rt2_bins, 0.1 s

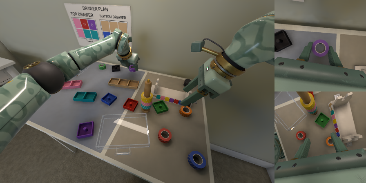R 511 -120 132, 10 38 -92, 96 -28 -1, 61. L 783 115 53, 46 -16 -87, -35 -94 -1, 45. Base. Head 8 45. Camera 247 11 390, 70 10 -70, 14 -99 0

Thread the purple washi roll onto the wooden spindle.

0 128 128 128 128 128 128 114 116 123 140 128 128 128 157 128 128 128 128 128
